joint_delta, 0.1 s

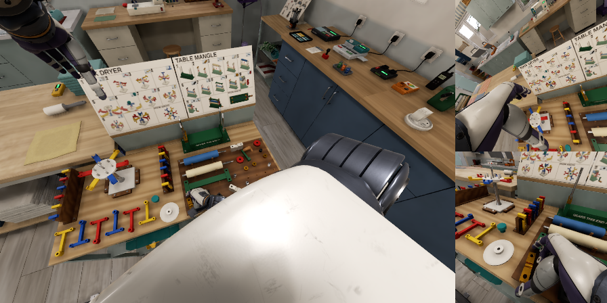R joints -21 12 -33 106 -17 -36 67, 351 -18 43, 12 51 -85, 98 -22 0, 61, tips 15 -5 124, 15 99 125, 6 44 74, -10 40 66, -21 39 60. L joints 105 18 -78 94 69 -96 73, 563 -5 569, 0 0 -100, -100 0 0, 96, tips 15 12 123, 21 -106 124, 4 -106 125, -13 -107 122, -28 -104 102. Torso joints 910. Base. Head -39 57. Camera 104 -44 782, 42 -34 -84, -63 -78 0

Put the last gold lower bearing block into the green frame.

R504491507456492537505499t500499500i500501500m500500500r500500500l500500500 B500500500 E500500
